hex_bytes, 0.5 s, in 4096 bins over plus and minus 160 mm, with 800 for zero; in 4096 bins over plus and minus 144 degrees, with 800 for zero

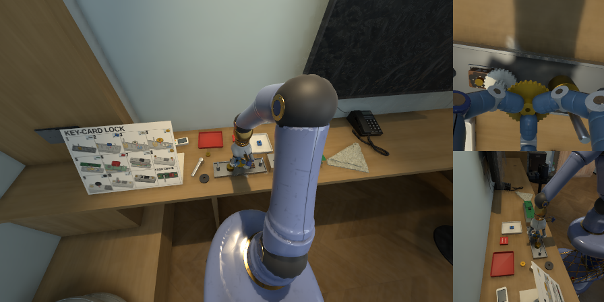R 65 644 450, 1 100 1, -97 0 25, 11, tips 0 -14 132, 12 7 132, -11 7 132. Camera 701, 0 78 63, 100 0 0

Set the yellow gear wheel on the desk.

5558C76AE8007FD80BFFF800800800800800800800800800
